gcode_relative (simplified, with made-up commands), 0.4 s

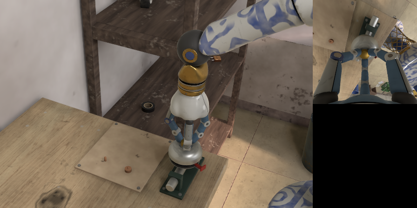R 442 116 120, 0 0 -100, -99 -13 0, 19, tips 0 -18 146, 15 8 145, -15 9 146. Camera 16 754 784, 51 -62 -59, -76 -65 3

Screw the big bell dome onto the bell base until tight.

G91 G1 X0.3 Y-0.1 Z-2.3 A-0.1 B0.0 C-6.5 S4.4
